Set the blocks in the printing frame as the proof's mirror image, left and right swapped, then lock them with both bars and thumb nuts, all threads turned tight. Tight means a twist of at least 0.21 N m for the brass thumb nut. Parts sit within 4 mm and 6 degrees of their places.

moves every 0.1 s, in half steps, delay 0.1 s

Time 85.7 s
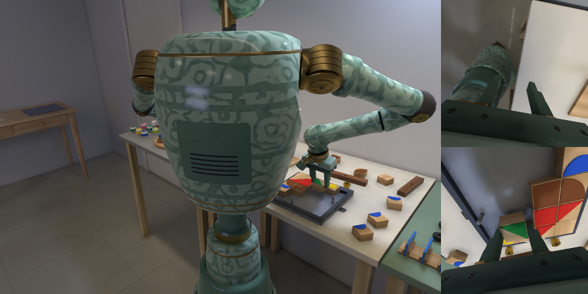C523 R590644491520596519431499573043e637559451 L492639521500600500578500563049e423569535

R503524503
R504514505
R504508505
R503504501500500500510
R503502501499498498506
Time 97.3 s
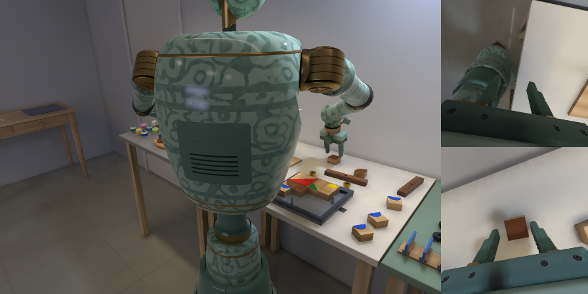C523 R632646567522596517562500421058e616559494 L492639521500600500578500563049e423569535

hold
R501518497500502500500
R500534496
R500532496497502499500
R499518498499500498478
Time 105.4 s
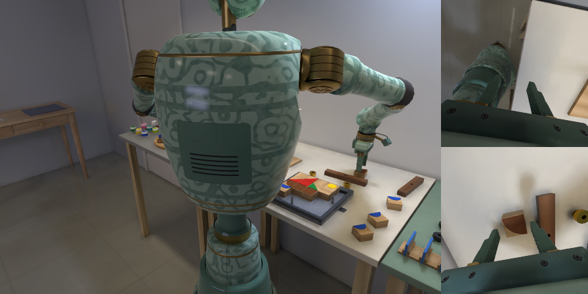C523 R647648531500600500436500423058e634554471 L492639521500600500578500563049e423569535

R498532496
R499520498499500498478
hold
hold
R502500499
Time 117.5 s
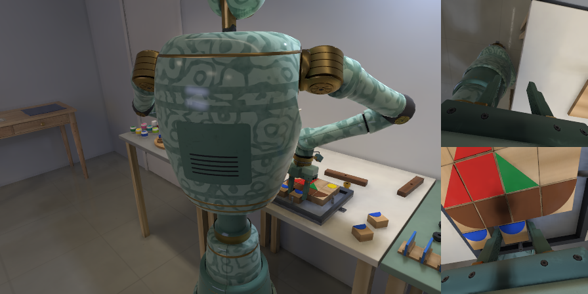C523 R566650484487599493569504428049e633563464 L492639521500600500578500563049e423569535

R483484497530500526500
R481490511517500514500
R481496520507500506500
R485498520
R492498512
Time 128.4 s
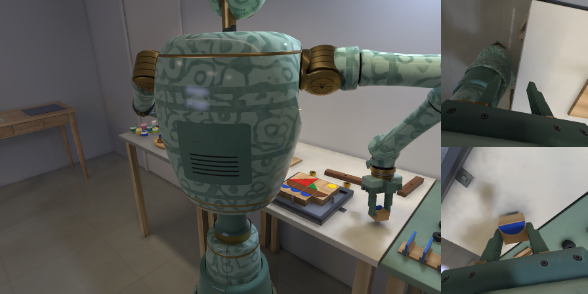C523 R624643448502599487599500517043e641528419 L492639521500600500578500563049e423569535

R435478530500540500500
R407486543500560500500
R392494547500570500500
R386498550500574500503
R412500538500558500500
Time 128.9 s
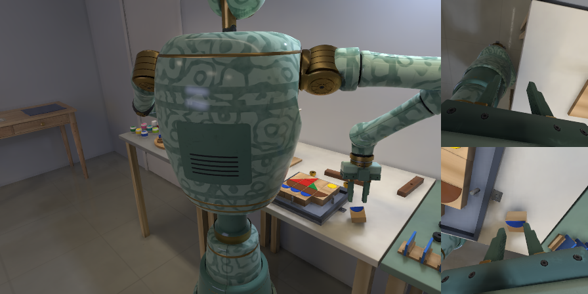C523 R602638458496599487595500469035e642538428 L492639521500600500578500563049e423569535

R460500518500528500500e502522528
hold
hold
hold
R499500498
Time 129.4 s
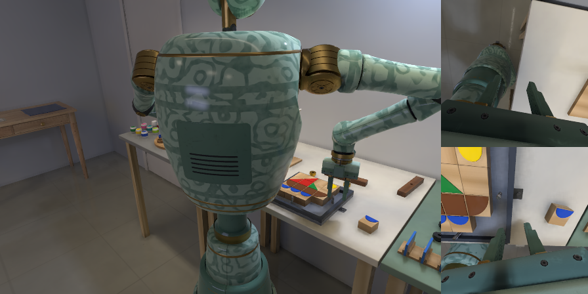C523 R594638461493599488587500451036e642541431 L492639521500600500578500563049e423569535

hold
hold
R507500492500488500522
R518502483500472500500
R532504470500450500500
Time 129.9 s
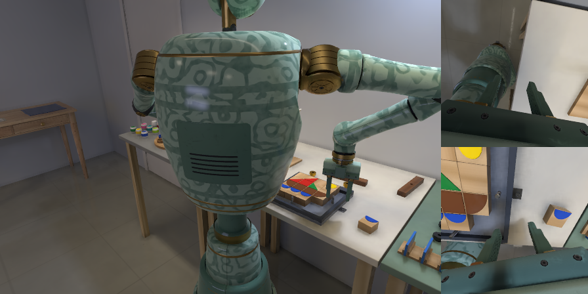C523 R595639460494599488590500457058e642540431 L492639521500600500578500563049e423569535

R543506460500432500500
R550508455500424500500
R553512452500420500500
R552518454500420500500
R548522456500426500500
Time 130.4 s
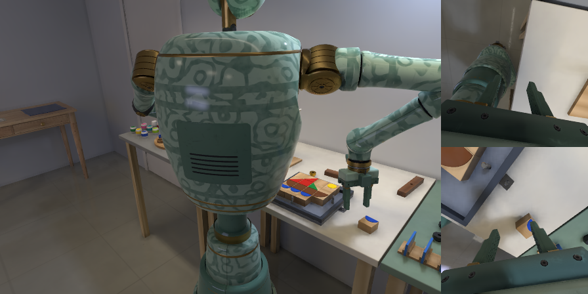C523 R608641449503599487598500522058e642534424 L492639521500600500578500563049e422569535

R535522466500442500500
R524520480499462498500
R511512491499482498500
hold
hold
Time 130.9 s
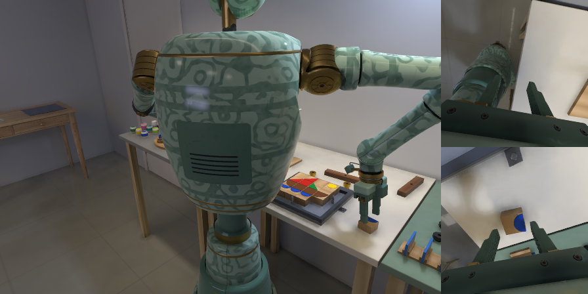C523 R615646443508599489582500557058e641532422 L492639521500600500578500563049e422569535

hold
R500520500
R499538498
R499534498499502503500
R500518500501502502478
R500508500500500500500
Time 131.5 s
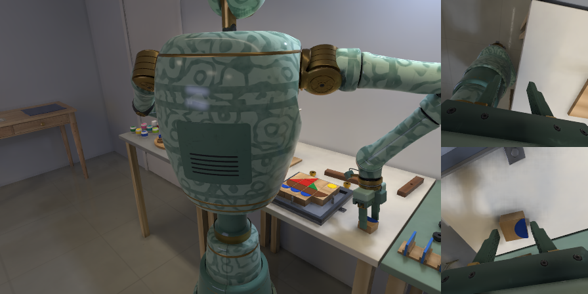C523 R615653443507599488583501556053e642537425 L492639521500600500578500563049e422569535

hold
hold
hold
R500492500500500500490
R500480500
R500456500
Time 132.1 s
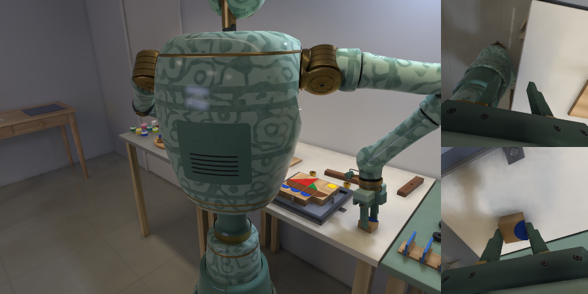C523 R615651443507599488583500556043e642536424 L492639521500600500578500563049e422569535

R498440501
R488448508499498498500
R474464521
R448478544495496498500
R424486564494492496500
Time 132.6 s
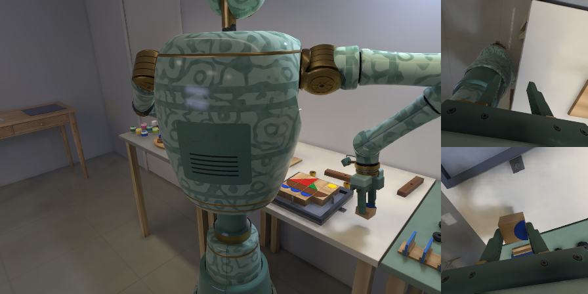C523 R611640446509599488582500557043e641530420 L492639521500600500578500563049e422569535

R410492572497490497500
R406496574500490500500e497588594
R404500564503488501500
R405502552503488503500
R422504531504490505500
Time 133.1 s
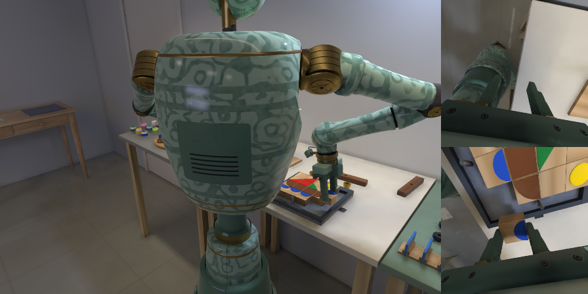C523 R586639464511599487576500565043e641551442 L492639521500600500578500563049e423569535

R449504514504492505500
R475502503
hold
hold
R500500500
R500504500
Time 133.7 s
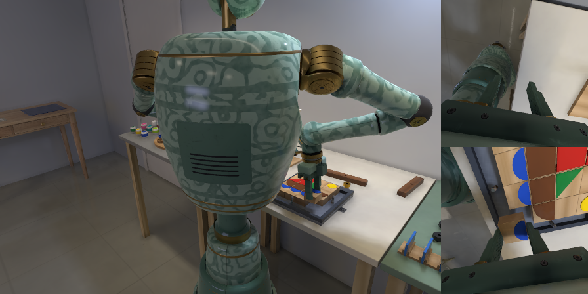C523 R577639467509599490573500569043e636561451 L492639521500600500578500563049e423569535

R500518500
R500532500
R501538502
R500536500
R496526502
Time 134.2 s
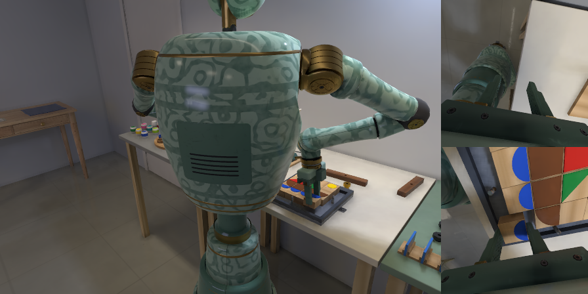C523 R577647467509599490573500569043e635564452 L492639521500600500578500563049e422569535

R494514507
R495506504
R497504503500500500510
R497502503500500500506
hold
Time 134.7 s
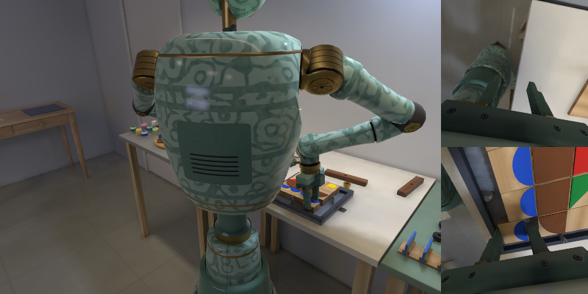C523 R576650468509599489573500568052e634566453 L492639521500600500578500563049e423569535

hold
R503498497504500498500
R510492489518500481500
R515484484532500465500
R516484497529500471500
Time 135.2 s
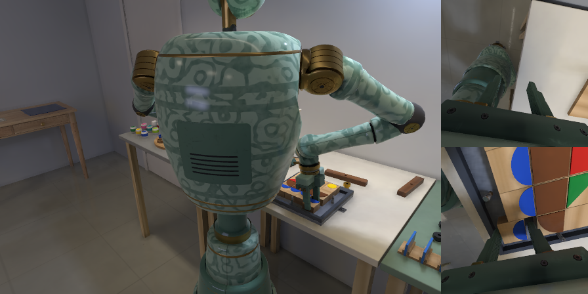C523 R578649467519598498572488568049e632570451 L492639521500600500578500563049e422569535

R517490512517500484500
R519496518
R517498518
R510500513
R502500504
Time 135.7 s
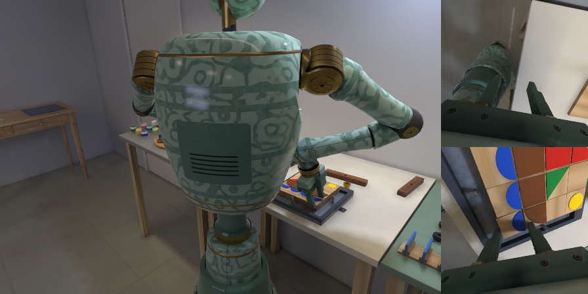C523 R582647470529595508570473566049e632570451 L492639521500600500578500563049e422569535

R497500497
R494498492498500501500
R494480492490500511500
R497462495482502519497
R504470505488512517500
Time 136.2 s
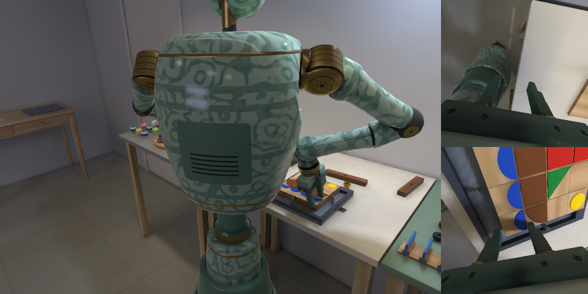C523 R581645469526596505571477567049e633568451 L492639521500600500578500563049e422569535

R513488518495528509500
R526498532500550504500
R537498542502570504500
R544498548502580504500
R547498553503584505500
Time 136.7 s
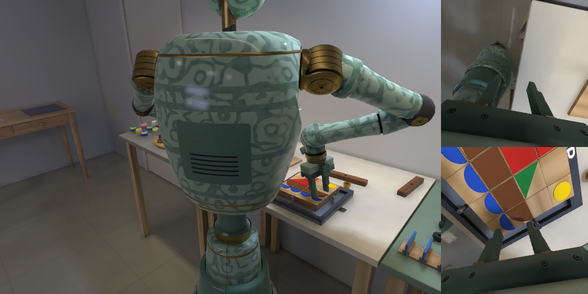C523 R587641476515599493595488530046e638558449 L492639521500600500578500563049e422569535

R546500552504584505500
R546500552505584502500
R546500552505582502500
R545500554505582502500
R545500554504582500500
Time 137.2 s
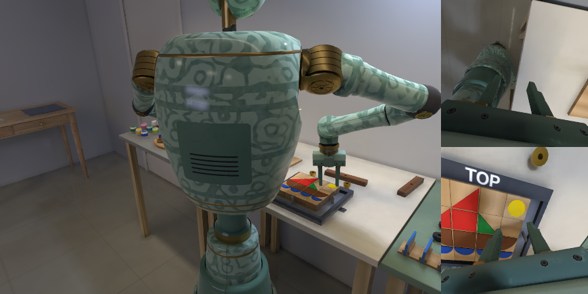C523 R600642491503599489588492453046e640553449 L492639521500600500578500563049e422569535

R544498552506582499500
R544498552506582499500
R546500552505582497500e500494515
R547500553505582496500
R547502553505582496500
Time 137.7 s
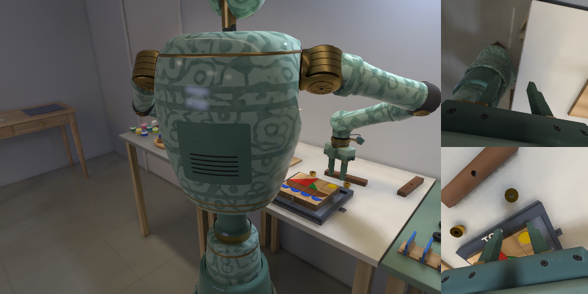C523 R612642506497600494528495404046e640552452 L492639521500600500578500563049e422569535

R544504552505582496500
R544506552505582496500
R546512552504580494500
R541518547502574495500
R532520536502558495500
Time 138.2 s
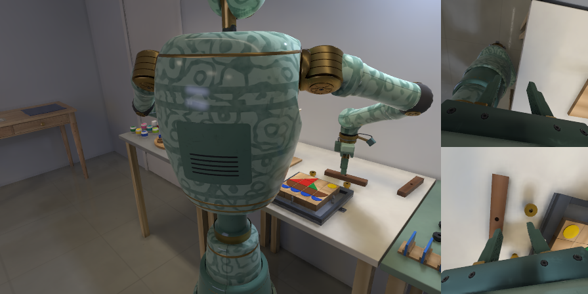C523 R625644520498600499453498412046e637555459 L492639521500600500578500563049e422569535

R519518522501536497500
R509510509501518497500
hold
hold
hold
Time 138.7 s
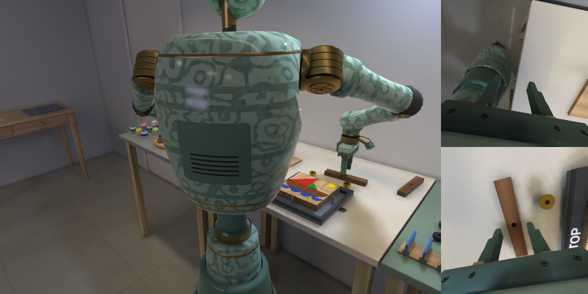C523 R628647525500600500433500426046e636557462 L492639521500600500578500563049e423569535

hold
R500520500
R501538502
R501534502
R500520500500500500476
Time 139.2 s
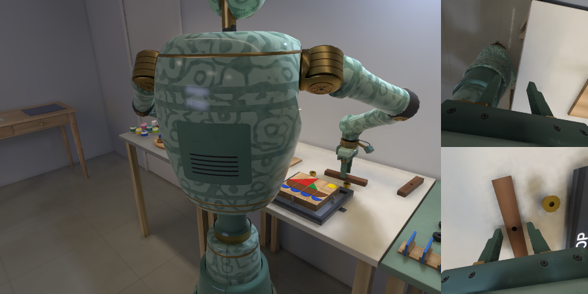C523 R629653525500600500433500426046e634560463 L492639521500600500578500563049e422569535

hold
hold
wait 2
R500492500500500500490
R500478500
R500454500
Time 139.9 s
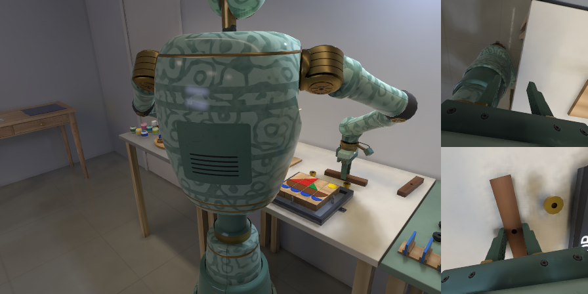C523 R629653525500600500433500426030e634561463 L492639521500600500578500563049e422569535

R497438499
R486446489
R469464477500500500500
R438478456
R409486436500502500500
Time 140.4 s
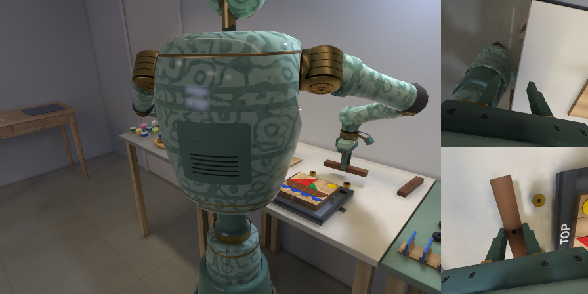C523 R624640522500600500433500426030e638554457 L492639521500600500578500563049e422569535

R393492426500504500500e506492475
R389498421
R387500422499504503500
R384500421499504503500
R386500420500504500500
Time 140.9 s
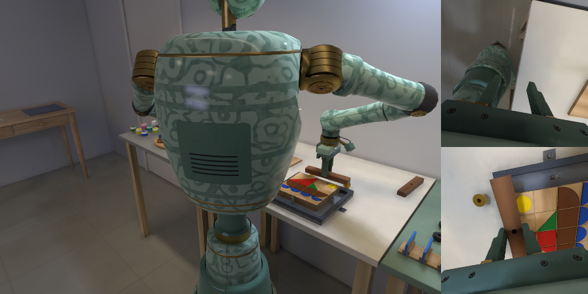C523 R594639501500600500430500428030e639555452 L492639521500600500578500563049e422569535

R385500418
R390500423498504501500
R397500429
R422500446501502502500
R448500464501502502500
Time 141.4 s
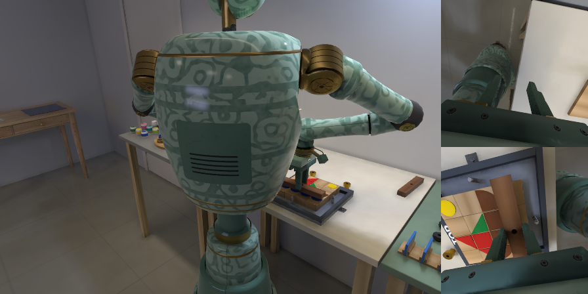C523 R565639480500600500429500430030e631570456 L492639521500600500578500563049e423569535

R476502482
hold
R500500500
hold
hold
R500504500
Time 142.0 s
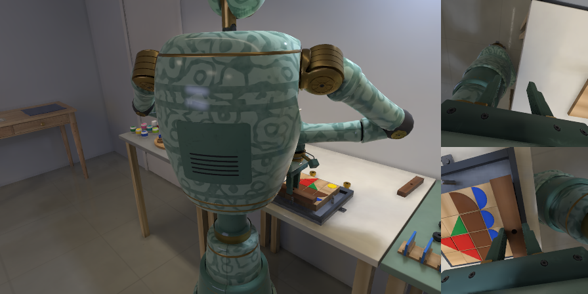C523 R561640477500600500428500430030e629572457 L492639521500600500578500563049e423569535

R502508499500502500500
R502510499
R500510500
R499512498
R499510498
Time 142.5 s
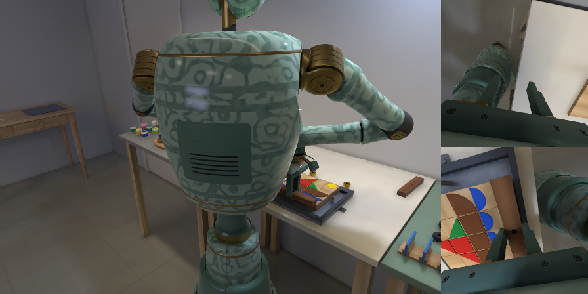C523 R561643477499600500428500431030e629573456 L492639521500600500578500563049e422569535

R500510500
R500510500
R500510500
R500510500
R499510498
